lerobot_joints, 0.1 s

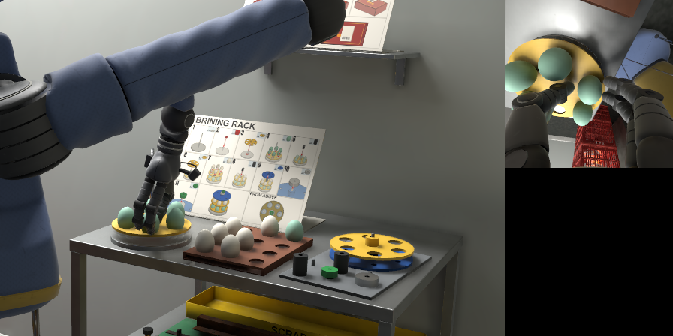R joints 113 10 -109 120 -54 16 -17, 515 169 868, -14 18 -97, -77 -63 0, 50, tips 0 -37 177, 15 35 178, -15 35 178. Torso joints 564. Base. Camera -305 -1405 1358, 56 80 -20, 82 -57 4
{"j1.pos": 112.6, "j2.pos": 9.8, "j3.pos": -108.6, "j4.pos": 119.6, "j5.pos": -53.8, "j6.pos": 16.5, "j7.pos": -17.4, "grip.pos": 33, "thumb_x.pos": 0.0, "thumb_y.pos": -37.3, "thumb_z.pos": 177.1, "index_x.pos": 15.2, "index_y.pos": 34.9, "index_z.pos": 178.3, "middle_x.pos": -15.2, "middle_y.pos": 35.3, "middle_z.pos": 177.9, "t1.pos": 564.2, "forward.pos": 0.0, "left.pos": 0.0, "turn_left.pos": 0.0}

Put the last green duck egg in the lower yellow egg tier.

{"j1.pos": 114.3, "j2.pos": 10.6, "j3.pos": -107.6, "j4.pos": 119.4, "j5.pos": -54.8, "j6.pos": 18.6, "j7.pos": -17.7, "grip.pos": 33, "thumb_x.pos": 0.0, "thumb_y.pos": -37.3, "thumb_z.pos": 177.0, "index_x.pos": 15.2, "index_y.pos": 34.6, "index_z.pos": 178.3, "middle_x.pos": -15.2, "middle_y.pos": 35.5, "middle_z.pos": 177.8, "t1.pos": 564.5, "forward.pos": 0.0, "left.pos": -0.1, "turn_left.pos": 0.0}
